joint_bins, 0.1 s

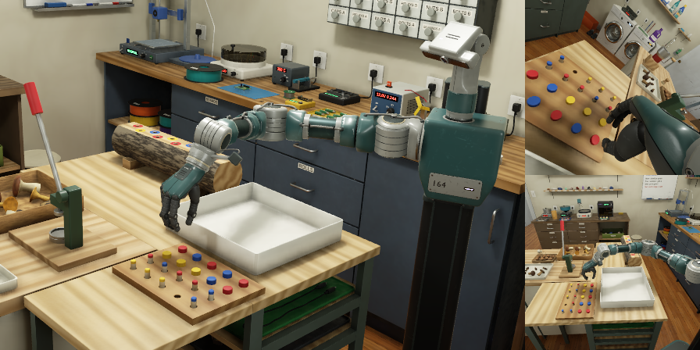R joints 78 85 -70 84 73 -64 25, 523 -569 95, -1 0 -100, 91 -41 -1, 26, tips 15 26 124, 23 67 126, 6 67 125, -10 40 66, -21 39 60. Torso joints 616. Base. Camera 1940 121 800, -89 -31 -34, -35 93 6

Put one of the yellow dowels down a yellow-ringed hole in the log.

128 114 129 115 121 127 132 70 128 128 128 128 128 128 128 128 128 128 128 128 128 128 128 128 128 128 128
